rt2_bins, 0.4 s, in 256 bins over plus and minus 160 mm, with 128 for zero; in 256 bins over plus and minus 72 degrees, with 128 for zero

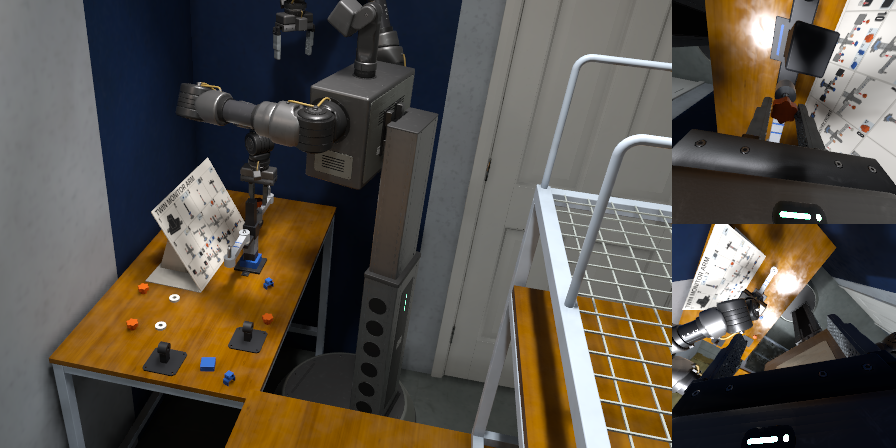R 328 -84 1482, 0 1 -100, -40 -92 -1, 110. L 358 60 1016, 0 0 -100, 97 25 1, 32. Base. Camera -619 1626 2013, 35 -79 -50, -89 -44 7

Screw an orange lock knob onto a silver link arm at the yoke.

0 128 128 128 128 128 128 0 128 128 126 128 128 128 203 128 128 128
